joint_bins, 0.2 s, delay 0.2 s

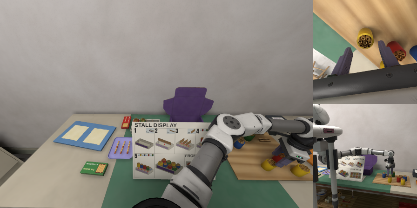R joints 37 97 98 57 80 88 28, 520 -601 957, 0 1 -100, 86 -52 -1, 55. Torso joints 673. Base. Camera 258 0 1481, 81 0 -58, 0 -100 0

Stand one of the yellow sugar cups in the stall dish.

128 125 130 128 130 125 128 128 128 128 128 128
